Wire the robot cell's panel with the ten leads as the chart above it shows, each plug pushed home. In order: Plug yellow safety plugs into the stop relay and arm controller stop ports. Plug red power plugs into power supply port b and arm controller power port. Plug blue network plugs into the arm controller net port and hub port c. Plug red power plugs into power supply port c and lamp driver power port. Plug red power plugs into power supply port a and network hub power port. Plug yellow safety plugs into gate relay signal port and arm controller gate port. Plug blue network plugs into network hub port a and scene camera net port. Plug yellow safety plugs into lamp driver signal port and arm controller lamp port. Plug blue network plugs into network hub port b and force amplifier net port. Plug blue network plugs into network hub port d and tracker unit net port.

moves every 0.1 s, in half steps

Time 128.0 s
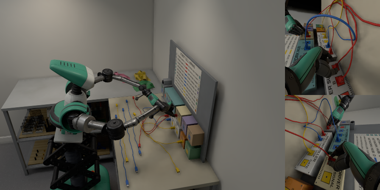C529 R553731597567573512483500598002t516534624i516558625m506545563r490543556l478542551e461702517 L534759663568572513481500598017t515475625i515430625m506457574r490460566l478461559e423705711

R504500499500496500500t500499500i500501500
R502500499t500498500i500502500
R494498498500502500500t500498500i500501500
R484494497500504500500t500494500i500505500m500500502r500499501l500499501 L498498499
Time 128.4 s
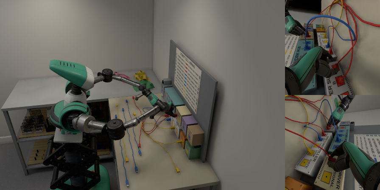C529 R553731596567573512481500598006t516532624i516561626m506545563r490543556l478542551e461702517 L534759663568572513481500598017t515475625i515430625m506457574r490460566l478461559e423705711

R470486495t499492500i499509499r500498504 L490490497
R460480494i499507499m500499507r500499504l500499504 L478480495
R450478491i499504500m500499504r500498504l501498505 L462462493
R444482491m500498505r500499505l501499506 L449444491
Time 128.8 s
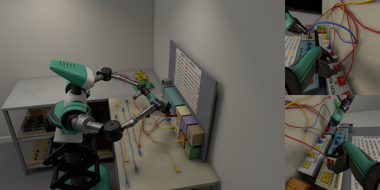C529 R546728595567573512483500598017t515524624i515569625m506544568r490541560l478540554e458700511 L530755662568572513481500598017t515475625i515430625m506457574r490460566l478461559e420702714

R440484490m500499504r500499505l500500503 L443426489e454448526
R442486491499500502500r500501503l500500503 L443418489e456450522
R447482490r500500502 L449410489e459458519
R450484491m500501502 L457412491e466468515
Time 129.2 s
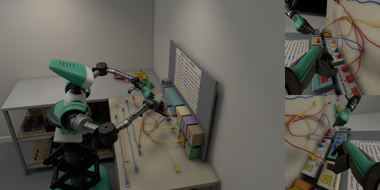C529 R534725593567573511483500599017t515524624i515570626m506542572r490541565l479539559e452699503 L518739660568572513481500598017t515475625i515430625m506457574r490460566l478461559e410693719

R459484492 L468420494e473470506
R468482494 L478434495
R480492496m500501502 L486462498
R492492498 L494476498
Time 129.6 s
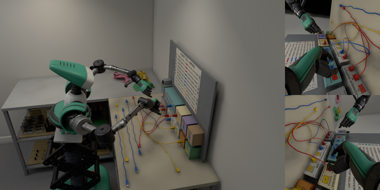C529 R527721591567573511483500599017t515524624i515570626m506543573r490540566l479539559e449698499 L513725659568572513481500598017t515475625i515430625m506457574r490460566l478461559e406688720

hold
hold
hold
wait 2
B498505500
